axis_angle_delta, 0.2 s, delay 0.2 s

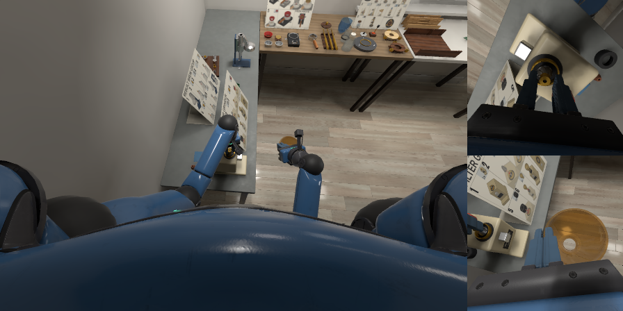R 451 -209 310, 68 19 -71, 27 -96 0, 4. L 480 24 215, 0 0 -100, -35 94 0, 27. Base. Camera 91 0 988, 42 0 -91, 1 -100 0

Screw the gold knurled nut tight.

right position: 0.0 0.0 0.0; gripper: 0.4
left position: 0.0 0.0 0.3; rotation: 0.00 0.00 1.00 47.0
